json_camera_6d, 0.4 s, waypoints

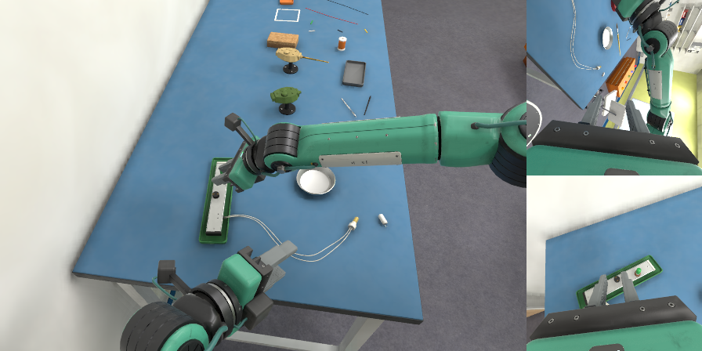R -95 -2 778, -64 23 73, 35 -75 55, 26. L 28 131 519, 64 -24 73, 29 -81 -52, 45. Camera 727, -3 -61 -79
{"right": {"position": [-0.095, -0.002, 0.778], "rotation": [-0.679, -0.614, -0.404, 0.352, -0.754, 0.555], "gripper": 0.026}, "left": {"position": [0.028, 0.131, 0.519], "rotation": [-0.712, -0.542, 0.446, 0.290, -0.806, -0.517], "gripper": 0.045}}

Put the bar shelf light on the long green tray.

{"right": {"position": [-0.082, -0.018, 0.748], "rotation": [-0.681, -0.613, -0.400, 0.350, -0.753, 0.558], "gripper": 0.026}, "left": {"position": [0.027, 0.130, 0.519], "rotation": [-0.712, -0.542, 0.446, 0.290, -0.806, -0.516], "gripper": 0.045}}
